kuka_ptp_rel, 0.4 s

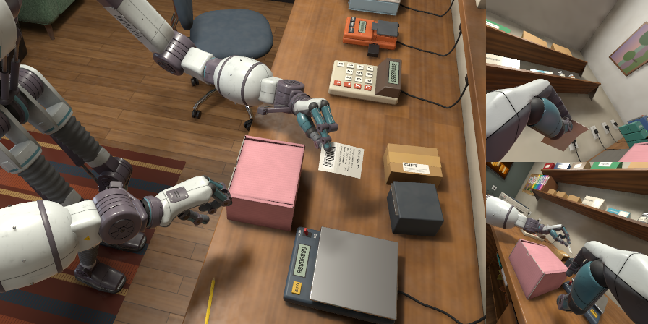R joints 37 71 -40 124 51 -15 10, 599 -209 898, 36 34 -87, 64 59 50, 29, tips 22 24 153, 22 92 155, 9 54 93. L joints 44 21 -23 86 138 -30 -96, 810 24 942, 53 -78 -32, -31 17 -93, 0, tips 21 -51 152, 25 -67 155, 9 -56 80. Torso joints 477. Base. Camera 835 -764 1743, -19 63 -75, 96 29 0

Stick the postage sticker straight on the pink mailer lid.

R: GRIP(28.3)
L: PTP_REL {A1 -6.20, A2 -0.29, A3 1.90, A4 6.12, A5 2.18, A6 0.01, A7 -1.04}
